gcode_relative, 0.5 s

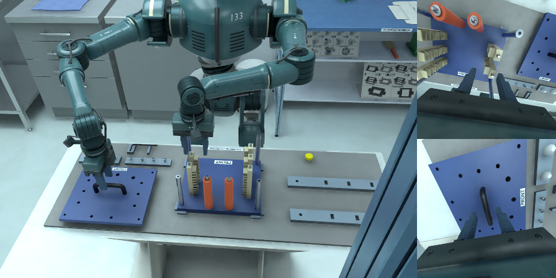R 547 -309 97, 0 0 -100, -100 0 0, 42. L 477 -42 169, 0 0 -100, 0 -100 0, 47. Base. Camera 1233 100 901, -74 -10 -67, -10 99 -4

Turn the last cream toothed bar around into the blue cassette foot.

T2 G91 G1 X22.3 Y109.2 Z45.3 A-0.4 B-0.1 C37.5 S46.6
